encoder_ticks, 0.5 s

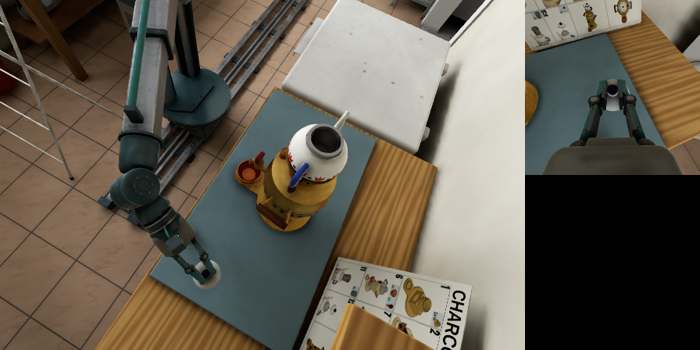R joints 60 85 216 216 49 -47 117, 680 -832 100, 80 -28 -53, -33 -94 -1, 16. Torso joints 658. Camera 746 -832 718, -10 39 -91, 88 47 11
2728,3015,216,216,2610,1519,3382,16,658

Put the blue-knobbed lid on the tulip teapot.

2693,3107,183,183,2531,1480,3501,0,658
